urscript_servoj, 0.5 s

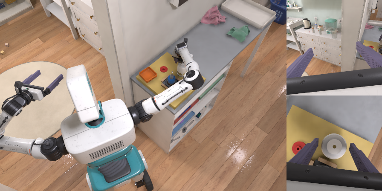R joints 9 114 -29 86 -79 58 43, 381 -695 133, 22 -28 -93, -79 -61 0, 92. L joints 84 59 -16 135 95 -80 -137, 373 133 477, 70 -65 -29, -66 -75 9, 128. Torso joints 365. Base. Camera -515 -32 1413, 51 -20 -84, -41 -91 -4
servoj([0.1632, 1.9906, -0.5077, 1.5092, -1.3732, 1.0149, 0.7521]) # right
rq_move(72) # right
servoj([1.4607, 1.0247, -0.2833, 2.3515, 1.6555, -1.3943, -2.3925]) # left
rq_move(0) # left
set_torso([0.365])
set_base([0.000, 0.000, 0.0000])

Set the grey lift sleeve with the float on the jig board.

servoj([0.3276, 2.1818, -0.4971, 1.6773, -1.2514, 1.1636, 0.7797]) # right
